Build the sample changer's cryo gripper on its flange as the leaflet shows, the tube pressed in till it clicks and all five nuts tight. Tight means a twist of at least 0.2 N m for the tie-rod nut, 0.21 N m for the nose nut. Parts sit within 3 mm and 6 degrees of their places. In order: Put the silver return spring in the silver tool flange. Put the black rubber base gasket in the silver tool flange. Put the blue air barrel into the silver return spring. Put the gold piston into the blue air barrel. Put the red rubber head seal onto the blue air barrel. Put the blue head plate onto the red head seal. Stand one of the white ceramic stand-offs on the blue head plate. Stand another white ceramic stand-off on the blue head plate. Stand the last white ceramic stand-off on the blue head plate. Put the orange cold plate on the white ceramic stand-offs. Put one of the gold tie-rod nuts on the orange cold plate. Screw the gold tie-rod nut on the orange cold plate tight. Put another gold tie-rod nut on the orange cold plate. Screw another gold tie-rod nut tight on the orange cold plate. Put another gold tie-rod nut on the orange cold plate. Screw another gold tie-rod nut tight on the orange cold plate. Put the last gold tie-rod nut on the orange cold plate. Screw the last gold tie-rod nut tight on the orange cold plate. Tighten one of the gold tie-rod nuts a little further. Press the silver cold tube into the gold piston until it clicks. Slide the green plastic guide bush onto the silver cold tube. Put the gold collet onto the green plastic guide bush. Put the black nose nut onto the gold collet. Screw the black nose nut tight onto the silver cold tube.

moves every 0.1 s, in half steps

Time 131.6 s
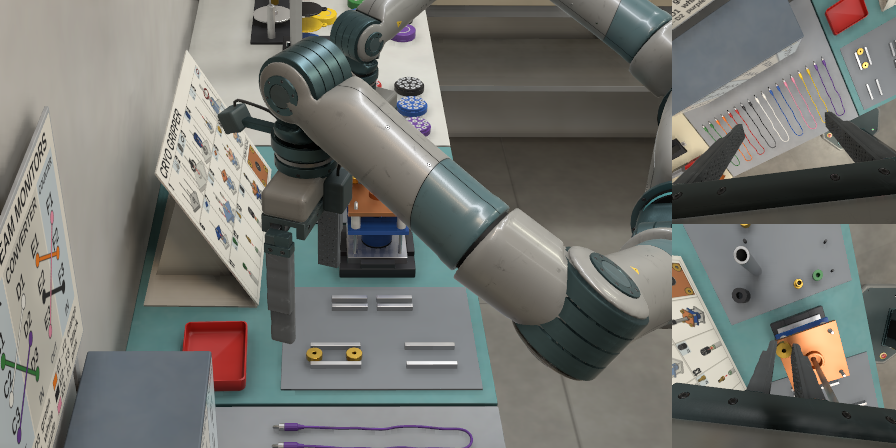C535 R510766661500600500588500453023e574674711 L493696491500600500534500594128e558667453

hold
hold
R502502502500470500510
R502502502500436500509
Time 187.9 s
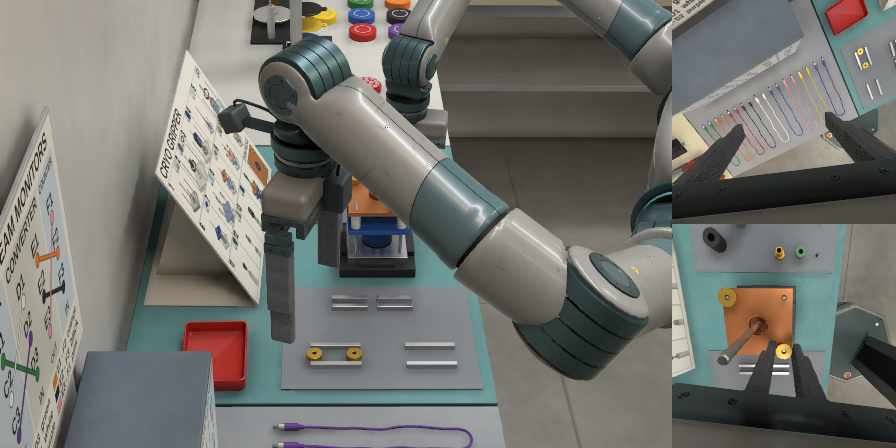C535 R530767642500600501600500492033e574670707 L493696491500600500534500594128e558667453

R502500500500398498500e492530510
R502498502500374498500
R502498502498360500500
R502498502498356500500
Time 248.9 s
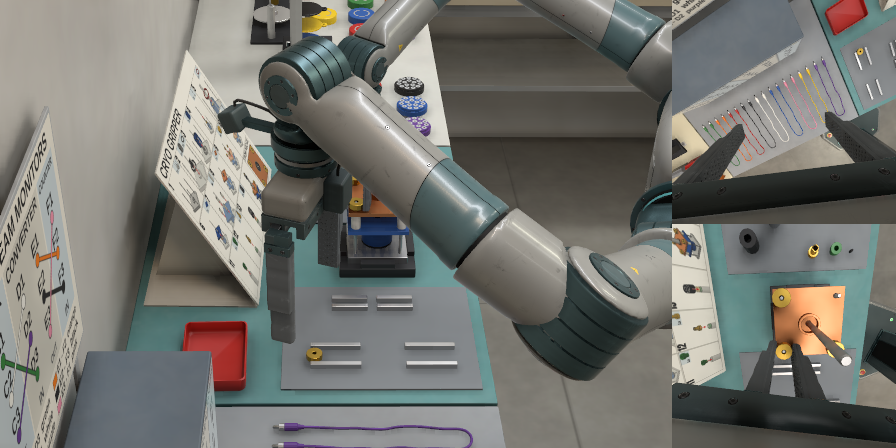C535 R510768641500600500598500482024e566678702 L493696491500600500534500594128e559667453

hold
hold
hold
R502498500500502498510
R502498500500502500508
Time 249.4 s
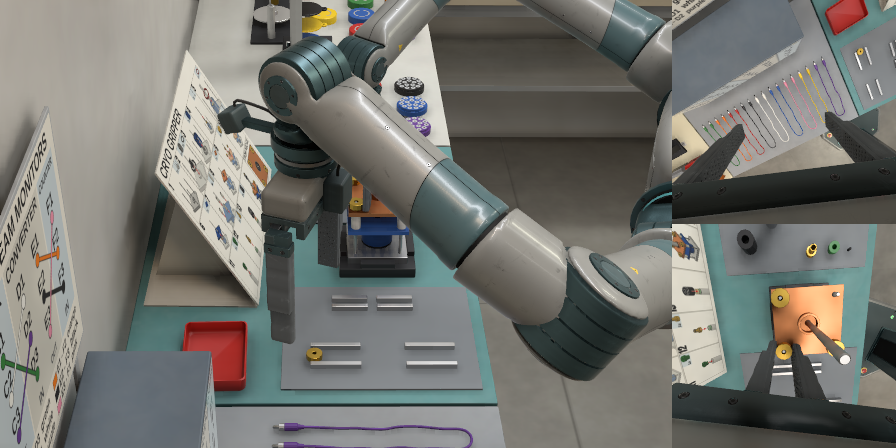C535 R510768641500600500598500481034e566678702 L493696491500600500534500594128e559667453

hold
hold
R504498501500486500500
R504498501500462500500
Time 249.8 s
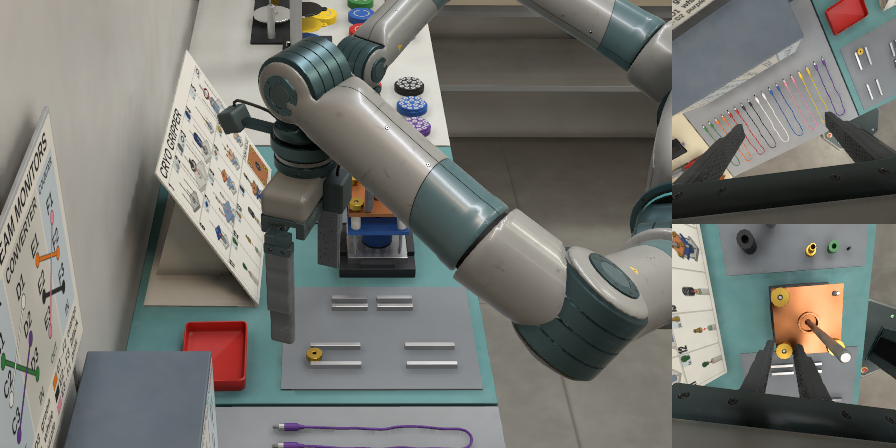C535 R510768641500600500598500480032e566678702 L493696491500600500534500594128e559667453

R502498502500434500500
R502498502500410500500
R502498502500394500500
R503498503500386500500
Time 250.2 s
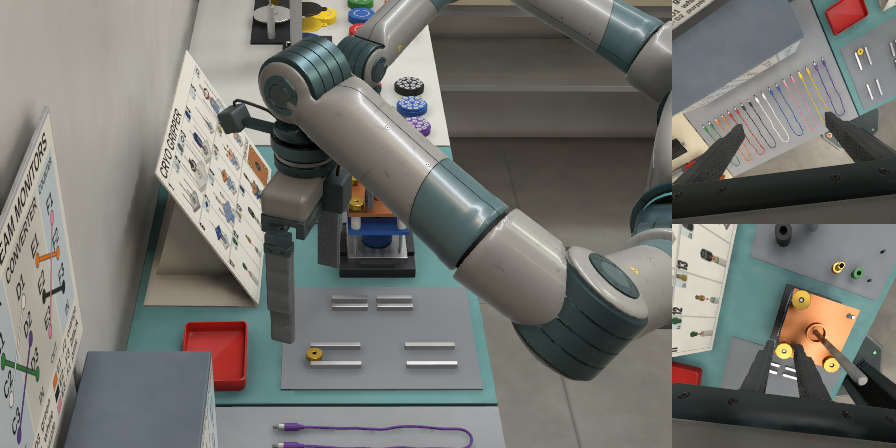C535 R510768641500600501597500525032e565681703 L493696491500600500534500594128e558667453

R502498502500382500500e495524507
R502498502500382500500
R502496502498382500500
R502498502498382500500
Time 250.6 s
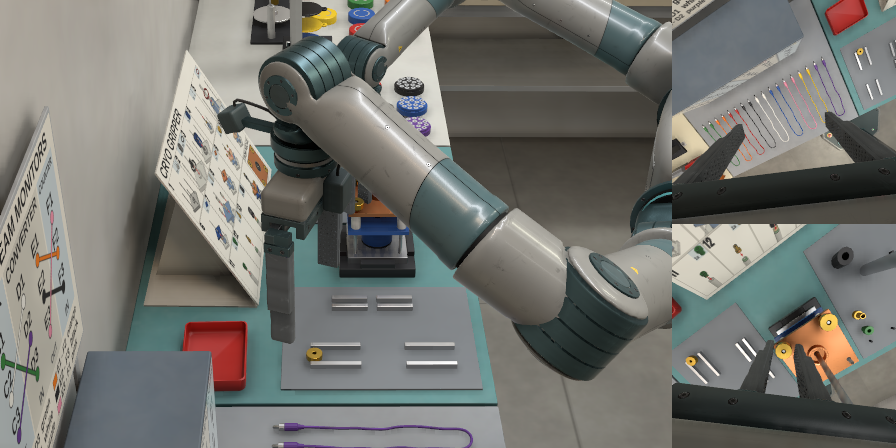C535 R510768641500600501560499580032e565685705 L493696491500600500534500594128e559667453

R502498502500402500500
R502498502500436500500
hold
hold
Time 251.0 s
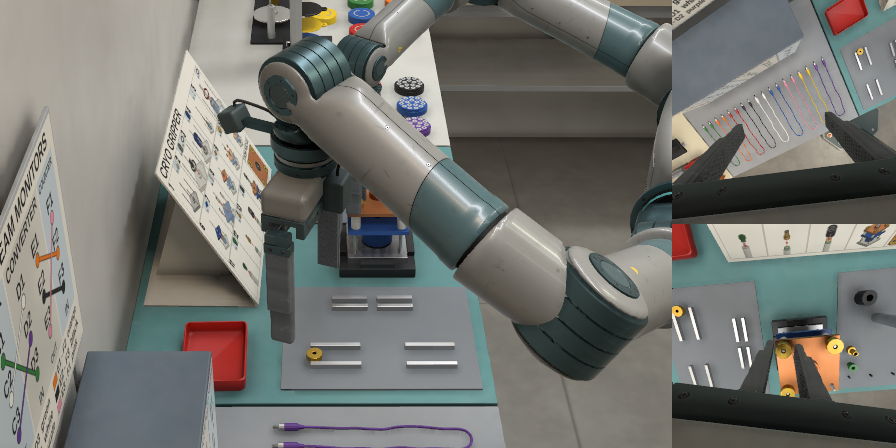C535 R510768642500600500522500598032e565688706 L493696491500600500534500594128e559667453

hold
hold
R502498502500500500480
hold
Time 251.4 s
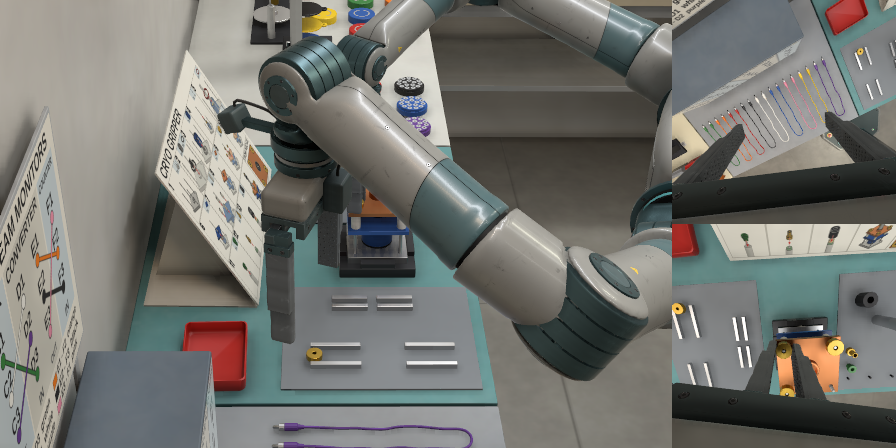C535 R510768641500600500520500598024e565688706 L493696491500600500534500594128e559667453

hold
hold
R502498502500506500500
R502498502500532500500
R502498502500564500500e500484492
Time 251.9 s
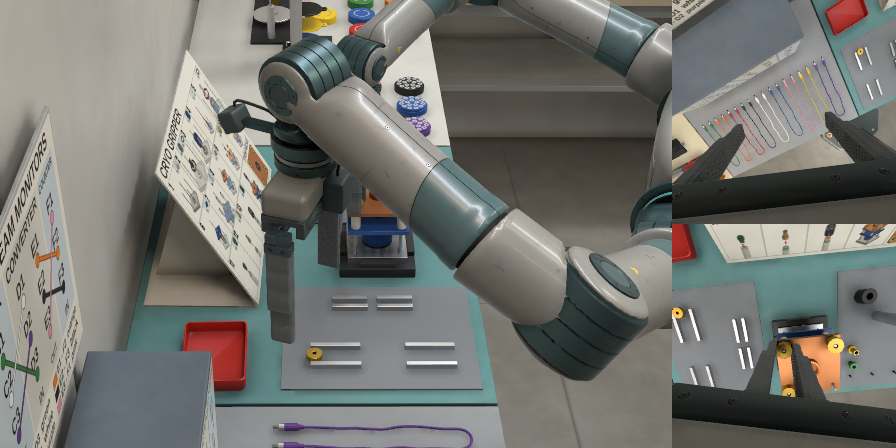C535 R510768641500600500528500596024e565688706 L493696491500600500534500594128e559667453

R502498502500600500500
R502498502500626500500
R502498502502642500500
R502498502502648500500
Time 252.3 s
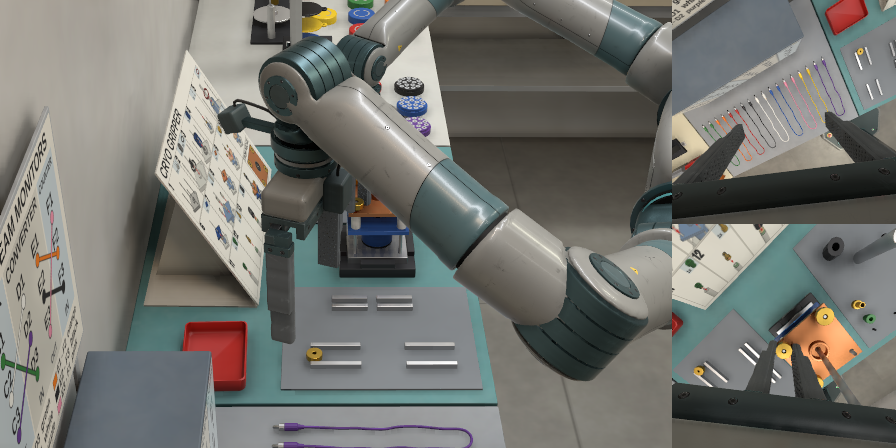C535 R510768641500600500582500557024e565684704 L493696491500600500534500594128e558667453

R502498502502648500500
R502498502502642500500
R502498502502604500500
hold
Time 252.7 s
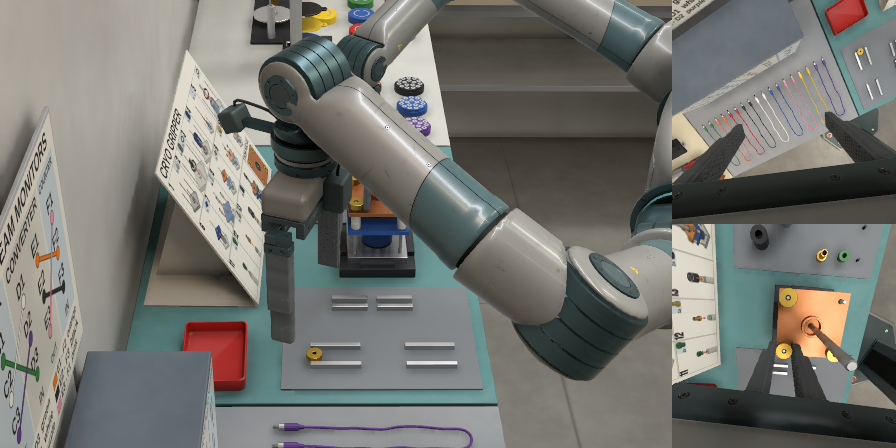C535 R510768641501600500600500490024e566679702 L493696491500600500534500594128e558667453

hold
R502498502500510500500
hold
R502498502
hold
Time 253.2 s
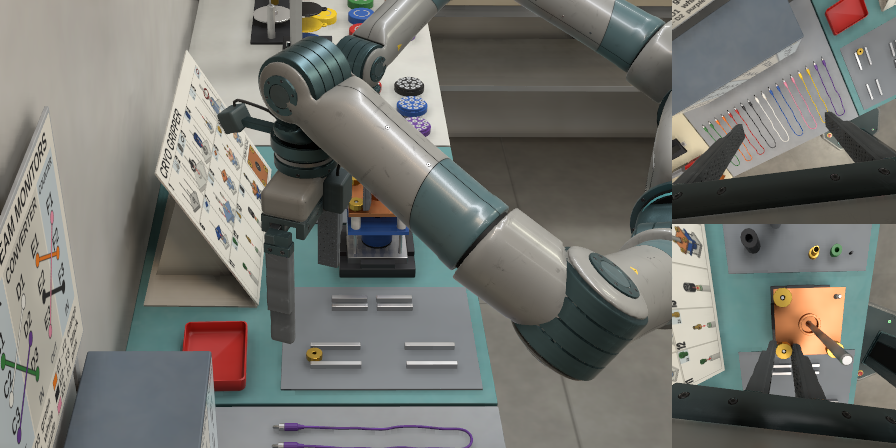C535 R510768641501600501599499485024e566679702 L493696491500600500534500594128e558667453

R502498502500502500510
hold
hold
hold
R502488502
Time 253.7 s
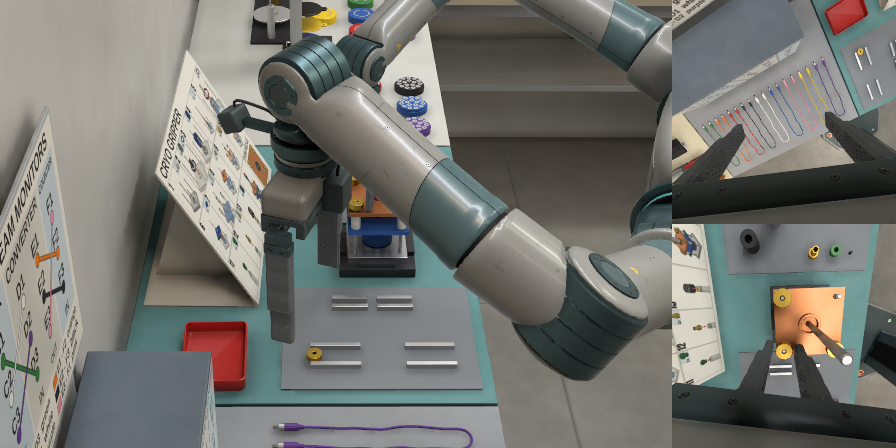C535 R510768642501600501599499484034e566679702 L493696491500600500534500594128e558667453

R502472500
R501454496500492500500
R499444488500478500500
R498450480500464500500e498480482
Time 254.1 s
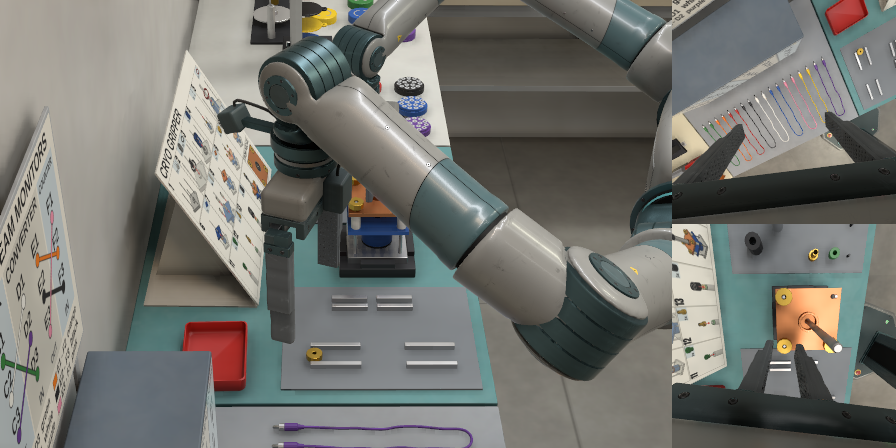C535 R510762641501600501599499488034e566676701 L493696491500600500534500594128e559667453

R494468475498456500500
R494486471500452500500
R494500471500450500500
R494510471500448500504
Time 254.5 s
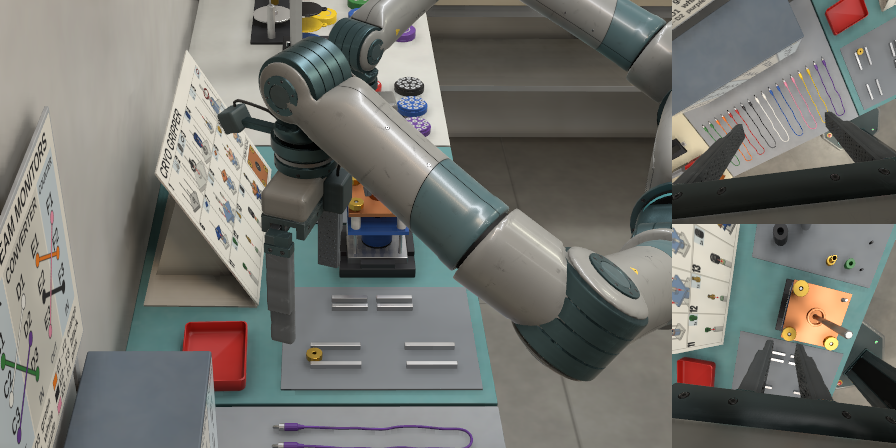C535 R508758636501600501599499514034e565676698 L493696491500600500534500594128e558667453

R494514471500448500500
R494514471498450502500
R494514471498450502500
R494516471498450500500
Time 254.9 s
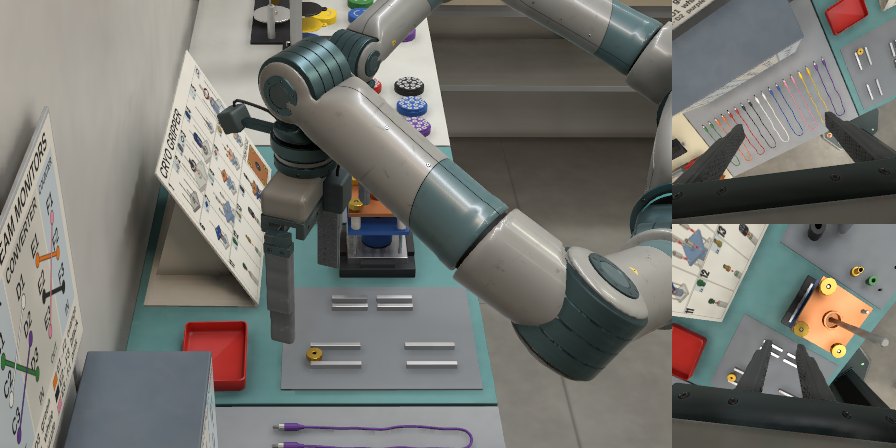C535 R507761631500600500591499542038e562679695 L493696491500600500534500594128e558667453

R494516471500448500500
R494516471500448500500
R494516471500448502500
R494514471500450502500
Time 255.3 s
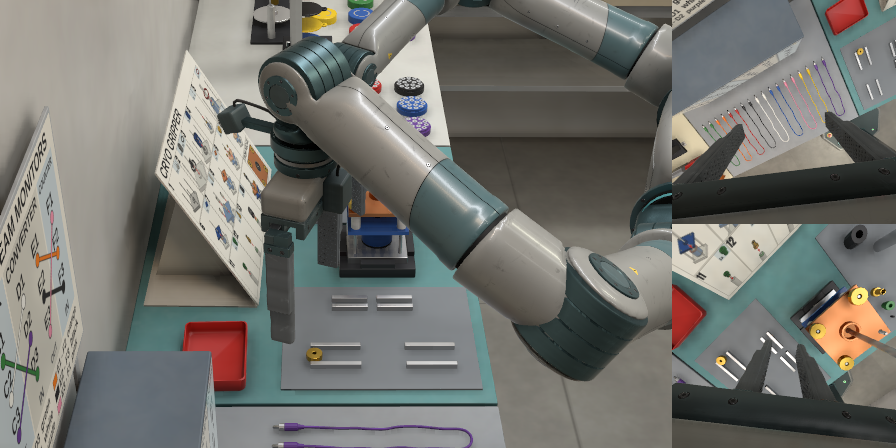C535 R506763627501600501577499564038e558683692 L493696491500600500534500594128e559667453

R494514471500450500500
R496514470500450500500
R494514471498450500500
R494514471498450500500
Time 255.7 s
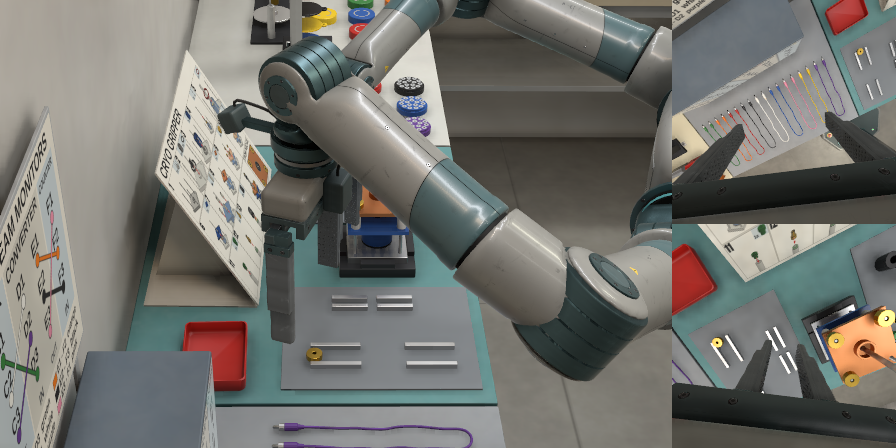C535 R504766621500600501553499585038e556686688 L493696491500600500534500594128e559667453

R494516471498450500500
R496516470500448500500
R494514471500448502500
R494514471500448502500
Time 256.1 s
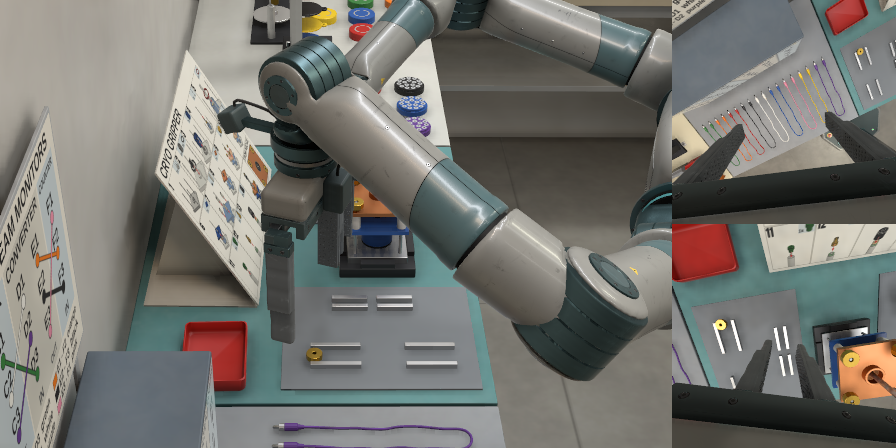C535 R503769616500600501526499597038e553690684 L493696491500600500534500594128e559667453

R494516471500450502500
R494516471500450500500
R494514471498450500500
R493514469498448500500
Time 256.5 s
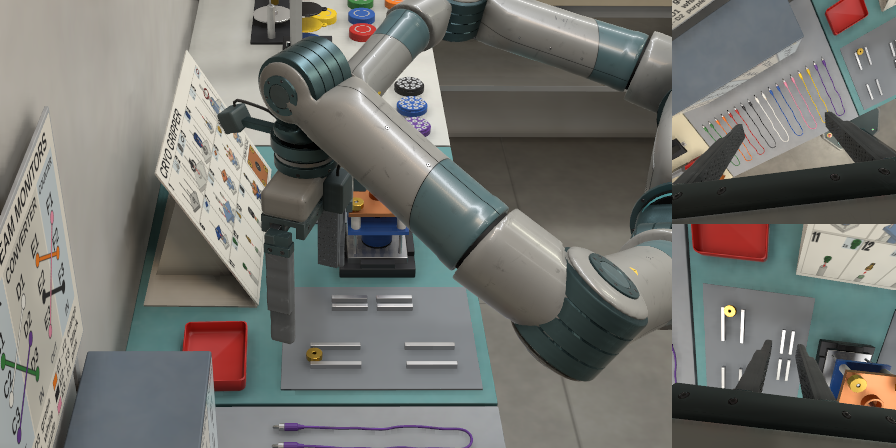C535 R502772612500600501501499600038e551693680 L493696491500600500534500594128e559667453

R493514469498448500500
R494514471500450500500
R494514471500450500500
R494516471500450502500
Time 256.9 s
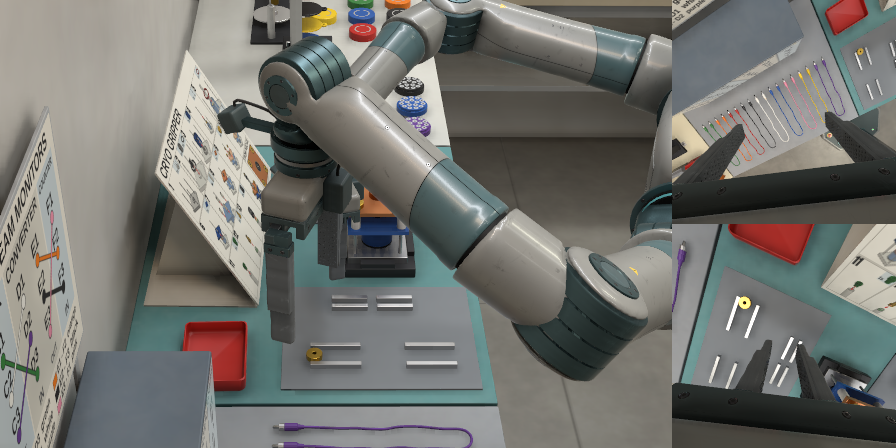C535 R500775606500600500468500595038e549697675 L493696491500600500534500594128e559667453

R494516471500448502500
R494516471500448502500
R494514471500450500500
R496514470500450500500
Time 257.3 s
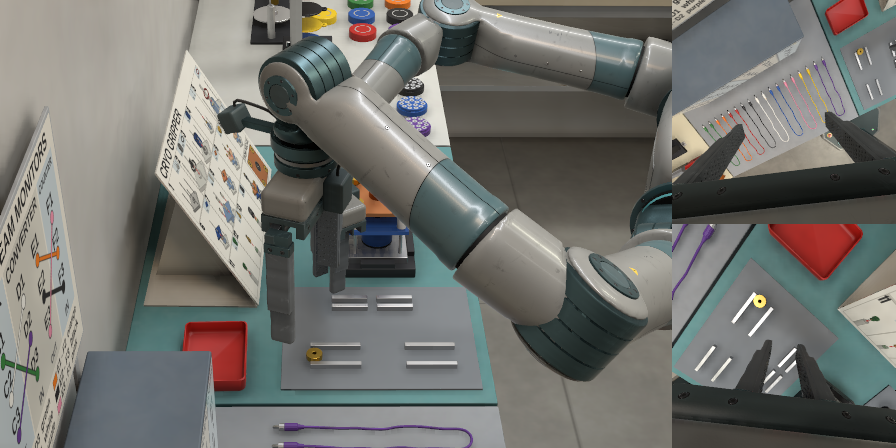C535 R499777601500600500442499582038e547700671 L493696491500600500534500594128e559667453

R494514471498450500500
R494514471498448500500
R494514471498448500500
R496516470500450500500
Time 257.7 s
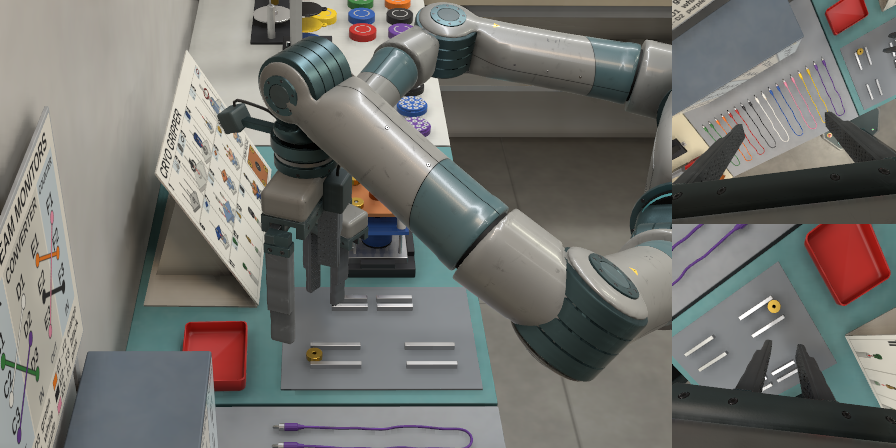C535 R497780596500600500421500561038e546703666 L493696491500600500534500594128e559667453

R496516470500450500500
R494514471500450502500
R494514471500448502500
R494514471500448502500
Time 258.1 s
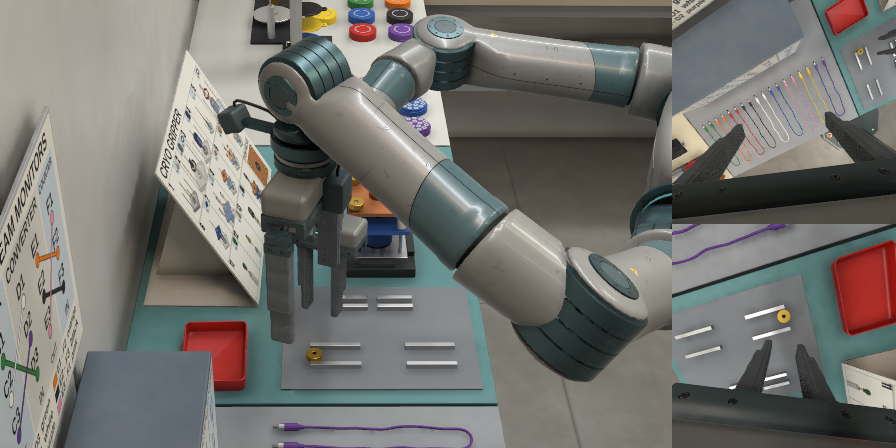C535 R496783591500600500407500536038e544706661 L493696491500600500534500594128e559667453

R494516471500450500500
R495512477498458500500
R497506484
hold
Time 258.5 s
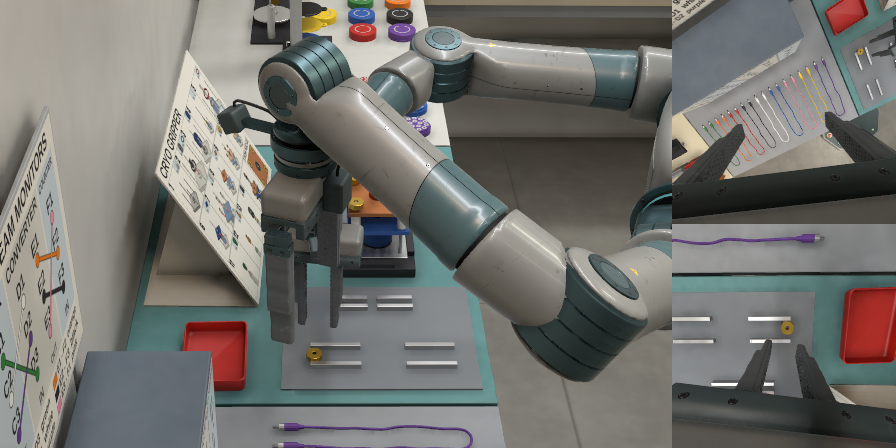C535 R495785587500600500401500512038e544708657 L493696491500600500534500594128e559667453

R502498500500496500500
hold
hold
hold
R500504492500484500500
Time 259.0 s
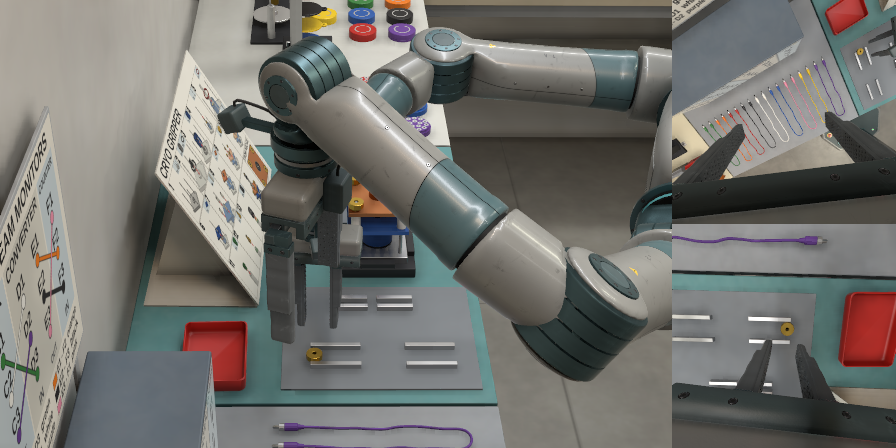C535 R495785586500600500401500510038e544708656 L493696491500600500534500594128e559667453

R498508482500468500500
R496514472500456500500
R494516471500454502500
R495520479500462502500
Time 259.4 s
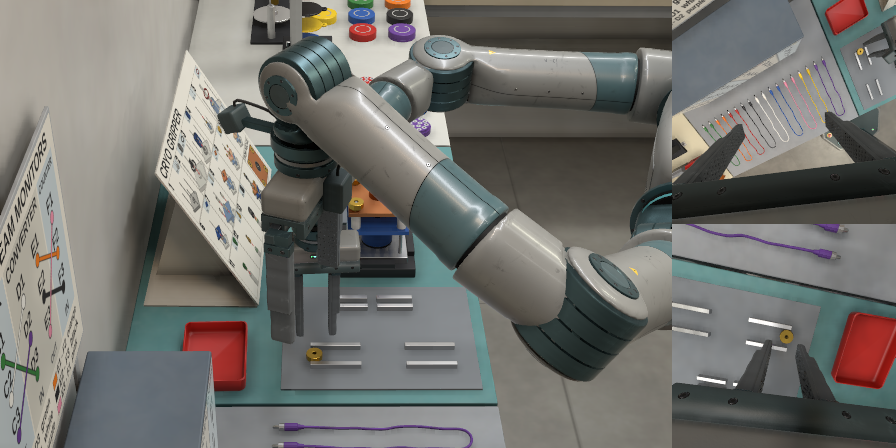C535 R494788583501600500400501490038e543710652 L493696491500600500534500594128e559667453

R497522486500474502500
R501518494
hold
hold
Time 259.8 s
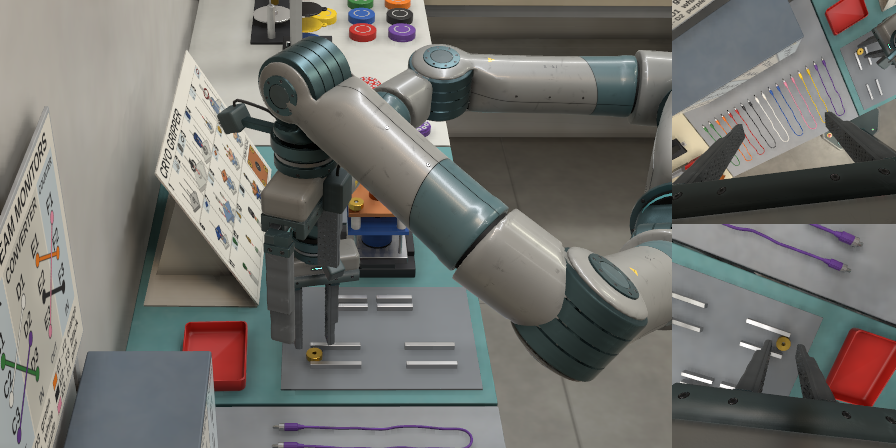C535 R493791581500600500402500479038e543713650 L493696491500600500534500594128e558667453

hold
hold
R502508502
R503518503
R503526503
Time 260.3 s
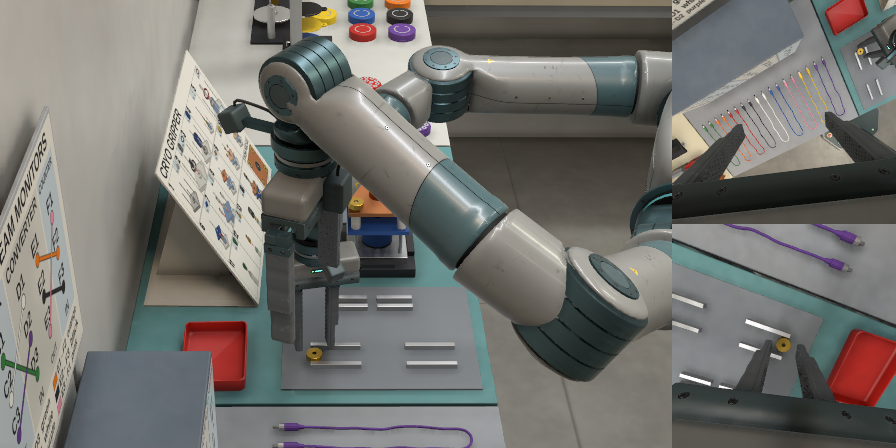C535 R493792581500600500402500479038e543713650 L493696491500600500534500594128e558667453

R503528503498500500500
R502526502
R502522502
R504514501
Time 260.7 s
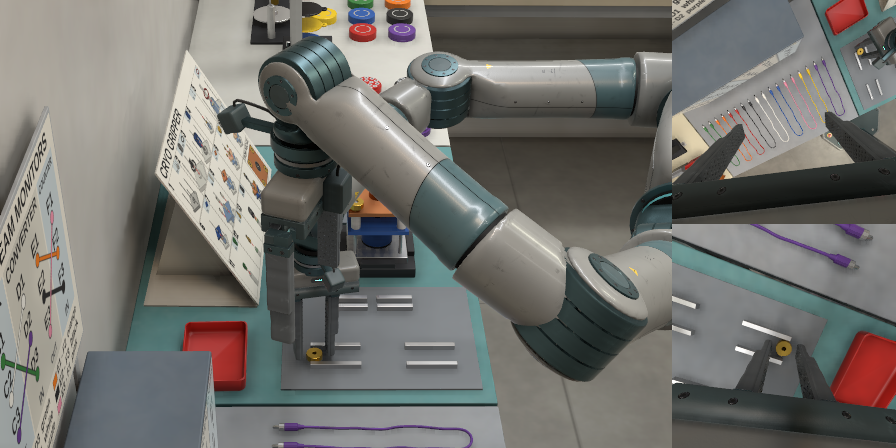C535 R493797581500600499402500479038e543716650 L493696491500600500534500594128e558667453

hold
hold
hold
R502498502500500500475
hold
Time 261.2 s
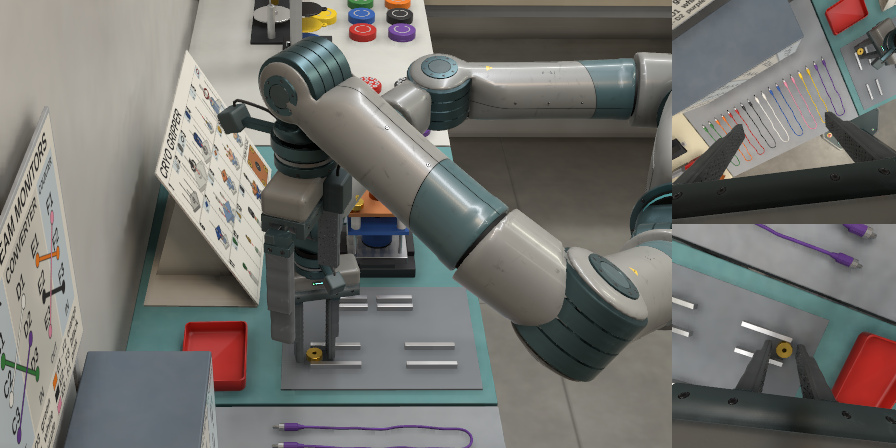C535 R494798581500600499402500479038e543717650 L493696491500600500534500594128e559667453

hold
hold
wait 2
R502480500
R502458502
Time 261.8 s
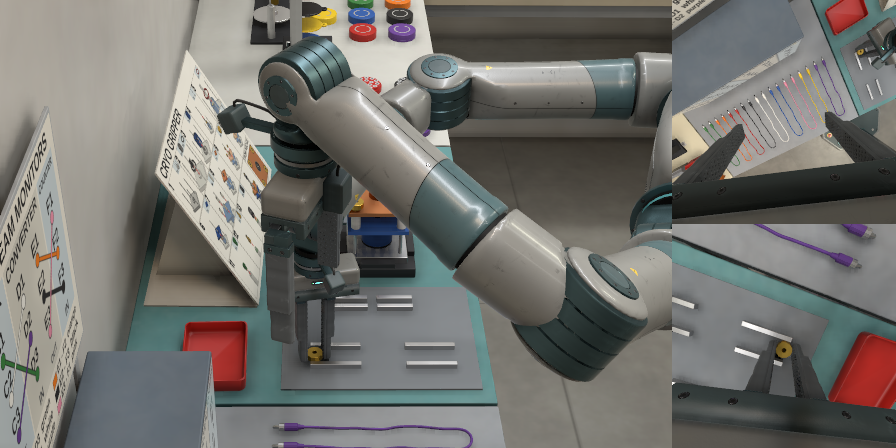C535 R493797581500600500402500479024e543717650 L493696491500600500534500594128e558667453

R506422507500498500500
R510396516500496500500
R518380535500488500500
R528380555500482500500e510424557
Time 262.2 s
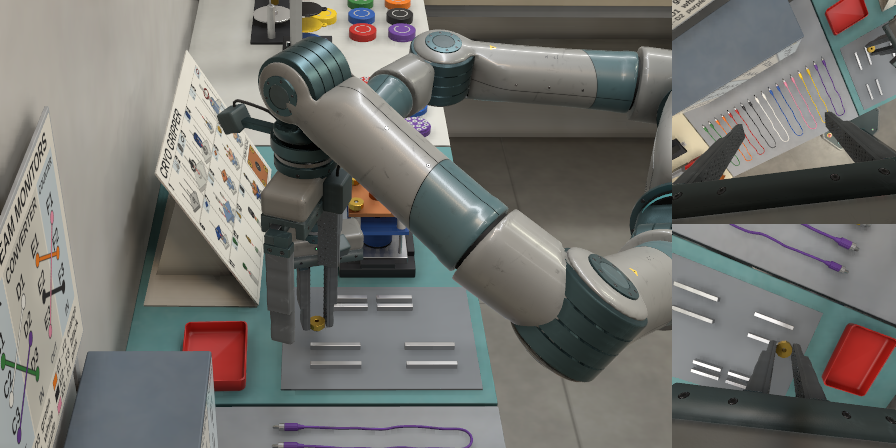C535 R495781584499600499403499475024e543708653 L493696491500600500534500594128e559667453

R537392578500474498500e518430582
R545404595500468498500
R550414606500462498500
R553418613500462498500
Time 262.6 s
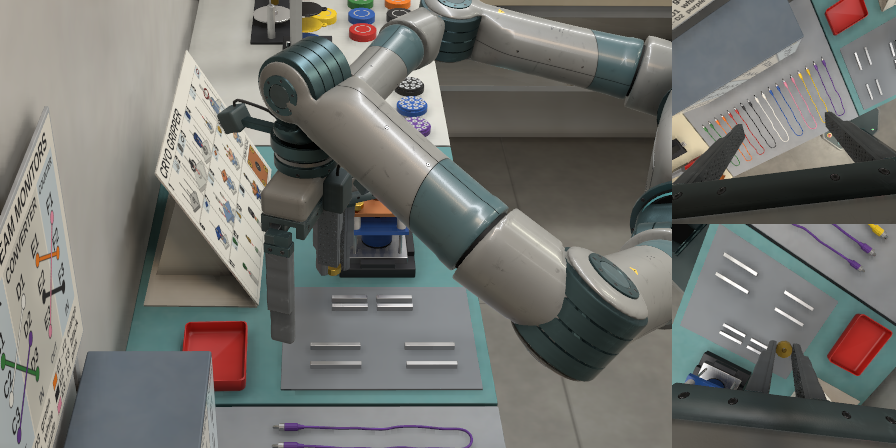C535 R501765599499600499409499458024e547697669 L493696491500600500534500594128e558667453

R556422615502460498500
R556422615502460498500
R555424613502460498500
R553422613502462498500
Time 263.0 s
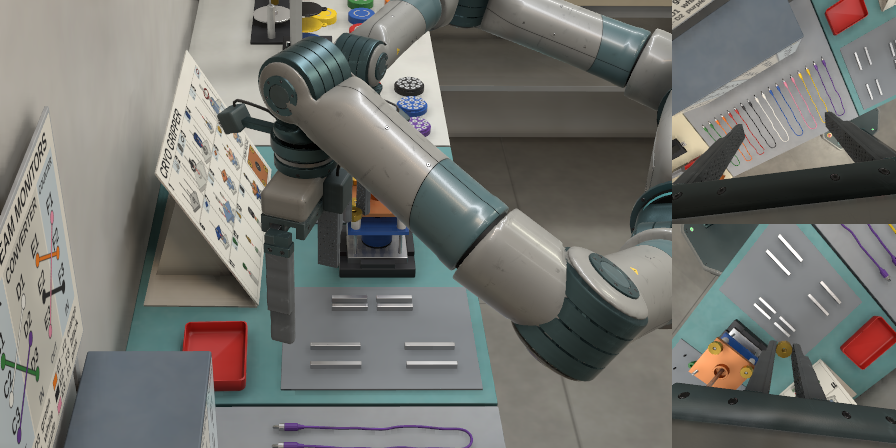C535 R509753618500600499421499439024e554690688 L493696491500600500534500594128e559667453

R556424615500462498500
R554422615500460500500
R556424615500460500500
R556424615502460498500e569472581
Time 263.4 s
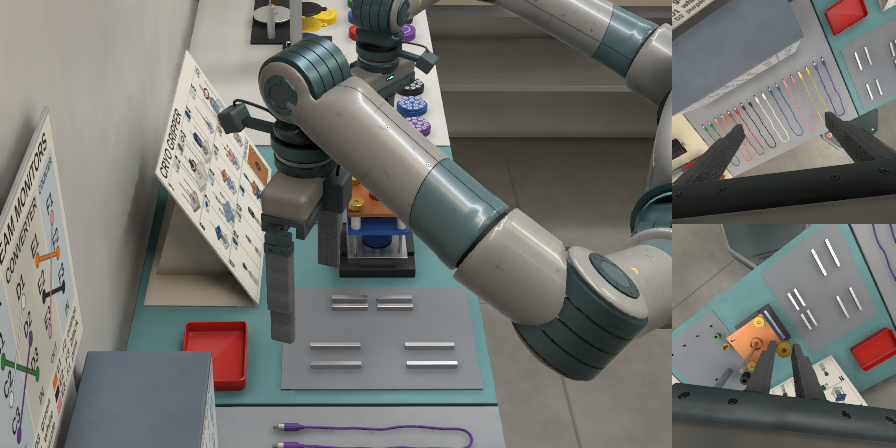C535 R518740636499600499436499423024e565686704 L493696491500600500534500594128e559667453

R556424615502460498500
R553430613502462498500e577466571
R549452604500464498500e576468565
R544482591500468500500e566486559
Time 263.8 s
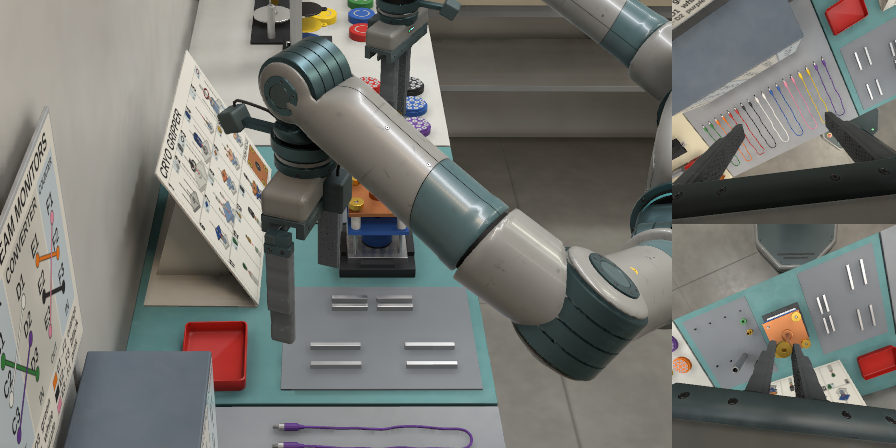C535 R525730654500600499454499411024e577681717 L493696491500600500534500594128e558668453

R533532568500476500500e544520550
R522576546502484500500e523546540
R511608524e506562529
R506616511e499566523
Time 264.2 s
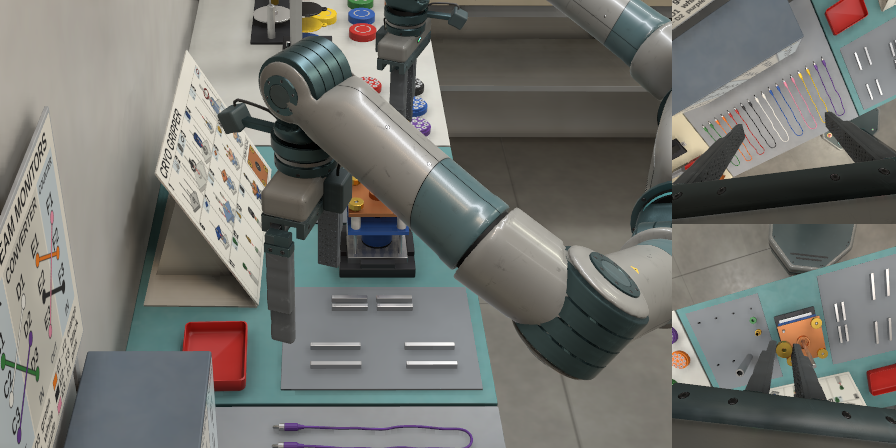C535 R529742661501600500462500408024e583686725 L493696491500600500534500594128e558667453

R505600503e492558512
R504574501e493544508
R504542501e497526505
hold
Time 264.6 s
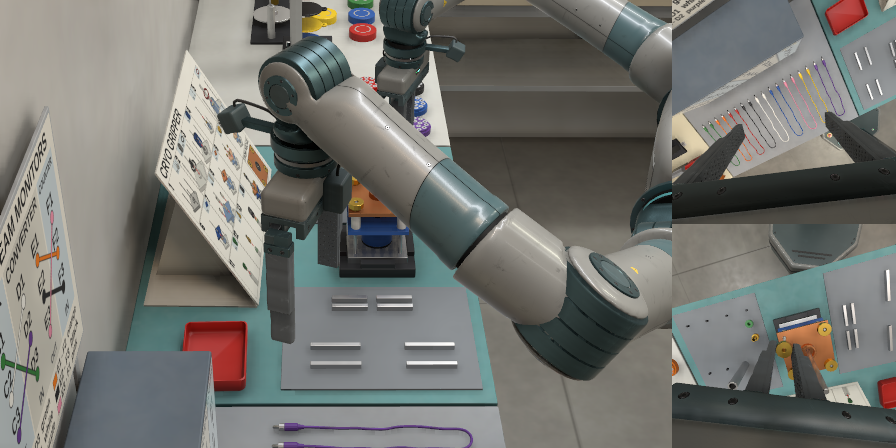C535 R529754662501600500462500407024e582693727 L493696491500600500534500594128e558668453

hold
hold
hold
R502512502
R502524502
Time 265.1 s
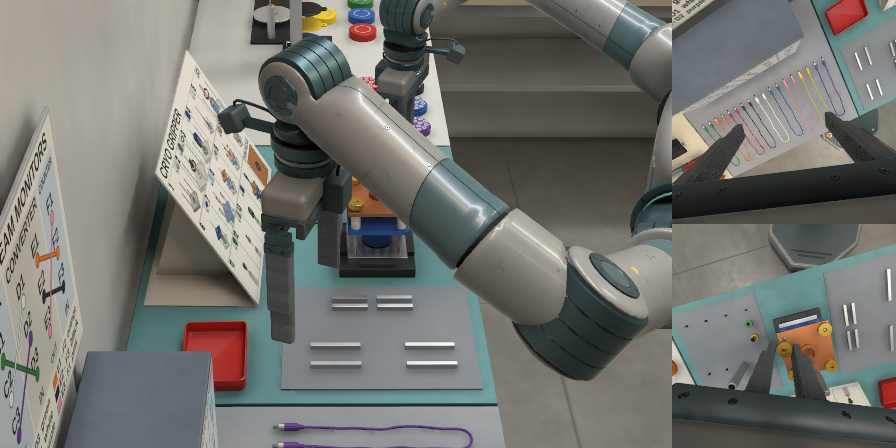C535 R529756661501600500462500408024e582694727 L493696491500600500534500594128e558668453

R504536501
R504538501
R504534501
R502528500
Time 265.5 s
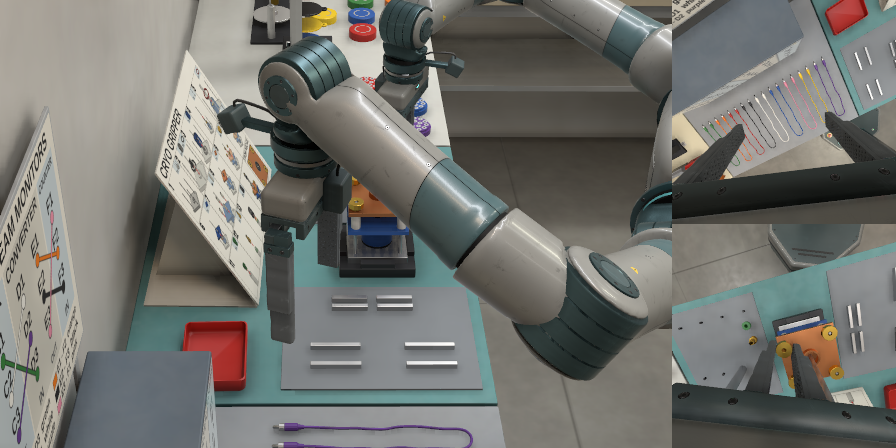C535 R529761662501600500462500408024e582697728 L493696491500600500534500594128e558668453

R502522500
R502520502
R502518502
R502516502
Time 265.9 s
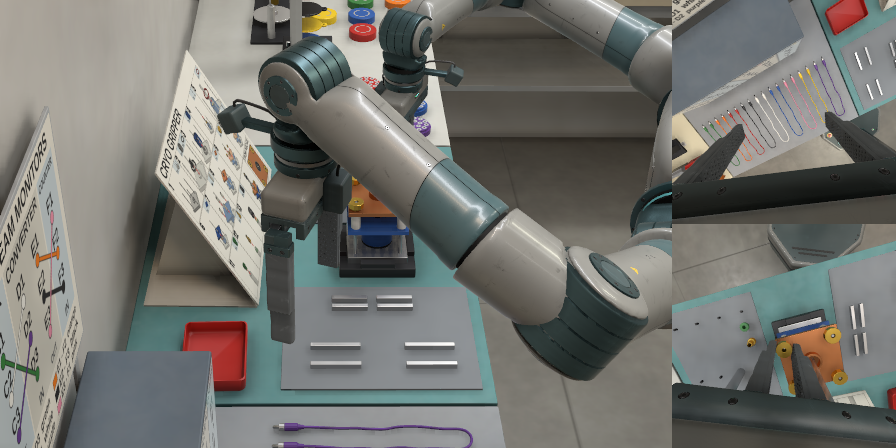C535 R529765661501600500462500408024e582700728 L493696491500600500534500594128e558668453

R502510502
hold
R502502502
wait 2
R502502502500530500500
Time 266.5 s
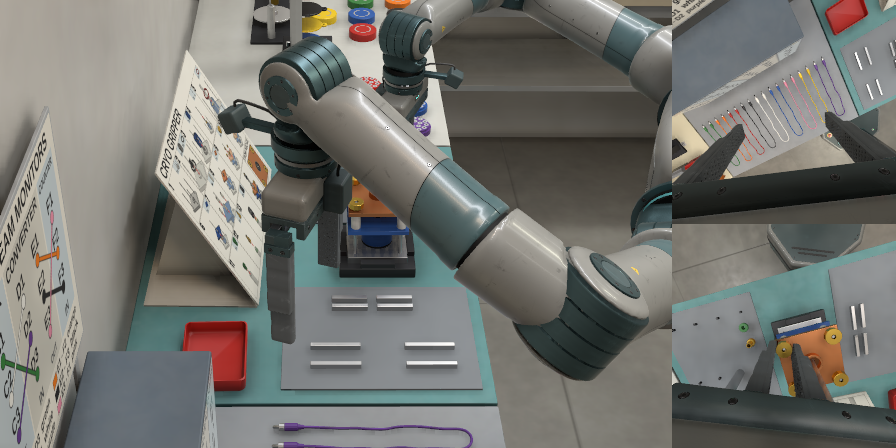C535 R529766661501600500462500408024e582701728 L493696491500600500534500594128e558668453

R502502502500562500500e500492498
R502502502500598500500
R502502502500620500500
R502502502500634500500
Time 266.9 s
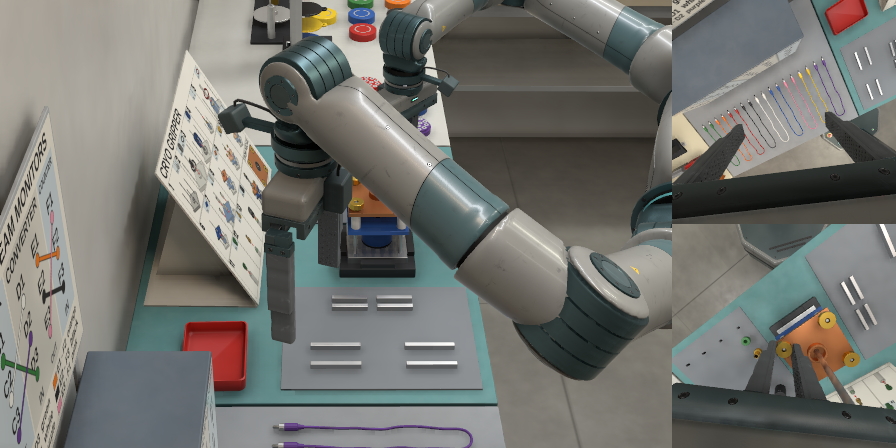C535 R529766661500600500426500433024e582699728 L493696491500600500534500594128e558668453

R502502502500638500500e502484498
R502502502500640500500
R500502502500642500500
R500502502500642500500
